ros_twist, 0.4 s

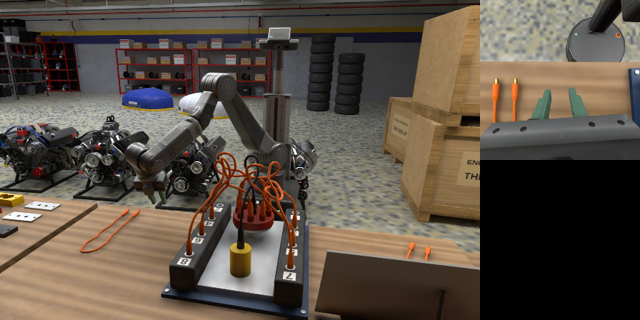R 437 -369 80, -42 3 -91, -9 99 7, 31. Base. Camera 1448 170 577, -93 -21 -29, -22 98 1

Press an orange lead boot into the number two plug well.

twist: {linear: {x: 0.005, y: -0.125, z: -0.036}, angular: {x: -0.10, y: 0.33, z: -0.03}}
gripper: {position: 0.031}
cmd_vel: {linear: {x: 0.000, y: 0.000}, angular: {z: 0.000}}
